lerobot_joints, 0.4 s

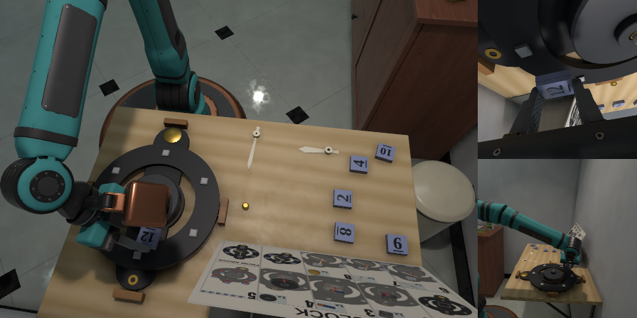R joints 122 -2 112 37 71 -99, -135 -551 83, 46 -34 -82, 59 81 -1, 39. Base. Camera -25 -801 741, 16 44 -88, 92 -40 -3
{"j1.pos": 122.2, "j2.pos": -1.6, "j3.pos": 112.0, "j4.pos": 37.5, "j5.pos": 70.8, "j6.pos": -99.3, "grip.pos": 36, "forward.pos": 0.0, "left.pos": 0.0, "turn_left.pos": 0.0}

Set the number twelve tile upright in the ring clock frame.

{"j1.pos": 124.9, "j2.pos": 2.6, "j3.pos": 108.7, "j4.pos": 36.4, "j5.pos": 74.2, "j6.pos": -105.0, "grip.pos": 27, "forward.pos": 0.2, "left.pos": 0.1, "turn_left.pos": 0.0}
